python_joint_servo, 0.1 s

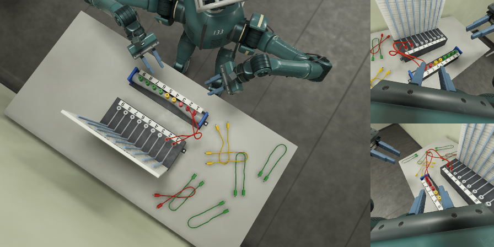R joints 130 58 -83 114 -60 64 11, 401 -110 325, 45 66 -61, 82 -57 -1, 34. L joints 136 59 -90 114 -58 63 10, 401 115 322, 45 -64 -62, -82 -58 0, 34. Torso joints 195. Base. Camera 672 120 1187, -12 -5 -99, -36 93 0
right.servo_j([2.268, 1.013, -1.455, 1.984, -1.056, 1.123, 0.191])
right.gripper.move(0.034)
left.servo_j([2.368, 1.023, -1.573, 1.987, -1.018, 1.098, 0.169])
left.gripper.move(0.034)
torso.move(0.195)
base.move(0.000, 0.000, 0.000)

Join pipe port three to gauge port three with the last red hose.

right.servo_j([2.270, 1.011, -1.454, 1.980, -1.050, 1.129, 0.192])
left.servo_j([2.369, 1.022, -1.573, 1.988, -1.019, 1.097, 0.170])
base.move(0.018, 0.033, -0.082)
